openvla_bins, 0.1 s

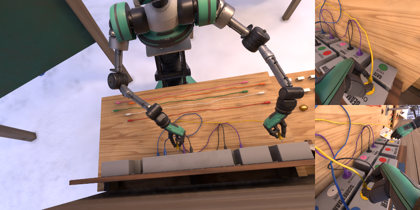R 101 202 837, 7 95 31, 100 -9 4, 2, tips 15 35 124, 17 58 125, 6 45 63, -10 43 56, -22 41 51. L 571 142 771, 52 84 16, 70 -31 -65, 2, tips 15 -35 124, 16 -59 126, 7 -45 63, -10 -43 56, -22 -42 51. Base. Camera 1021, -18 -35 -92

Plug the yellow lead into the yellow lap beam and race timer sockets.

128 128 128 128 128 128 0 128 126 129 128 130 129 128 128 128 128 128 128 128 128 128 128 128 128 128 128 128 0 128 128 128 128 128 128 128 128 128 128 128 128 128 128 128 128 128 128
